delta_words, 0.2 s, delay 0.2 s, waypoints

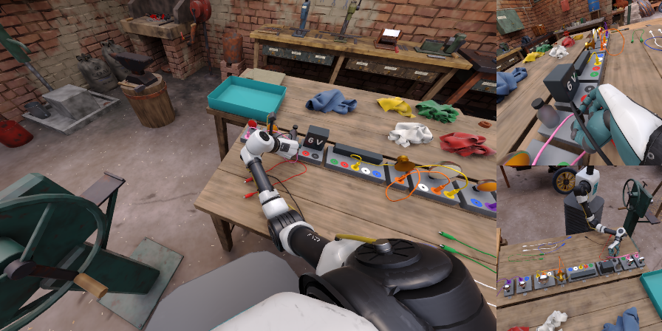R 206 521 556, 29 63 72, 93 -1 -37, 3, tips 17 34 106, 18 57 108, 6 45 63, -10 43 56, -22 42 51. Base. Camera 1390, 2 78 63, 100 -3 0

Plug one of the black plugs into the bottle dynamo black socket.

R right 3 down 5 away 6 tipaway 0 close 3t500506498i501493496m500500500r500500500l500500500 B500500500
